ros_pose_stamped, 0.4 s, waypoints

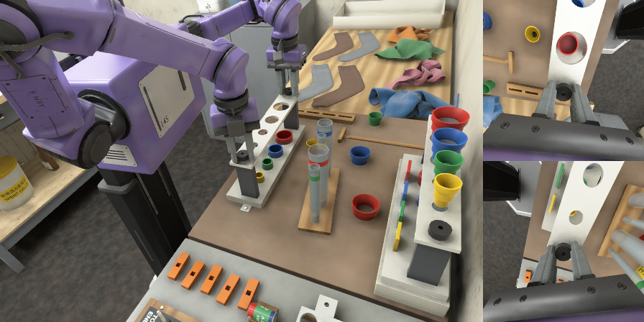R 334 -94 151, 0 0 -100, 93 38 0, 27. L 375 201 151, 0 0 -100, -99 14 0, 27. Base. Camera 579 -599 583, -35 70 -63, 93 32 -16
right_pose: {position: {x: 0.3343, y: -0.0941, z: 0.1507}, orientation: {x: -0.558, y: -0.830, z: 0.002, w: 0.001}}
right_gripper: {position: 0.0269}
left_pose: {position: {x: 0.3749, y: 0.2011, z: 0.1505}, orientation: {x: -0.656, y: 0.755, z: 0.000, w: 0.001}}
left_gripper: {position: 0.0269}
base: {forward: 0.0000, left: 0.0000, turn_left: 0.000}

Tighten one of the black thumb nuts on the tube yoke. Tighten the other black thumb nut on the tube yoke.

right_pose: {position: {x: 0.3346, y: -0.0943, z: 0.1508}, orientation: {x: -0.659, y: -0.752, z: 0.003, w: -0.001}}
right_gripper: {position: 0.0419}
left_pose: {position: {x: 0.3755, y: 0.2011, z: 0.1495}, orientation: {x: -0.552, y: 0.834, z: 0.001, w: 0.002}}
left_gripper: {position: 0.0419}
base: {forward: 0.0001, left: 0.0000, turn_left: 0.000}
